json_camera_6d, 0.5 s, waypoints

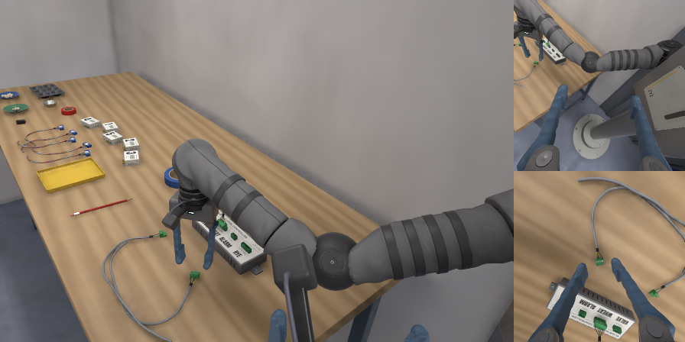R -145 203 863, -7 90 43, -98 -15 14, 50. L 89 168 377, 33 9 94, 94 -2 -33, 124. Camera 680, 6 -86 -51
{"right": {"position": [-0.145, 0.203, 0.863], "rotation": [-0.194, 0.413, -0.890, -0.978, -0.150, 0.143], "gripper": 0.050}, "left": {"position": [0.089, 0.168, 0.377], "rotation": [0.015, -0.996, 0.090, 0.943, -0.016, -0.333], "gripper": 0.124}}

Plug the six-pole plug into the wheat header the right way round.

{"right": {"position": [-0.148, 0.237, 0.886], "rotation": [-0.160, 0.415, -0.896, -0.985, -0.125, 0.118], "gripper": 0.043}, "left": {"position": [0.089, 0.167, 0.377], "rotation": [0.015, -0.996, 0.090, 0.943, -0.016, -0.333], "gripper": 0.124}}
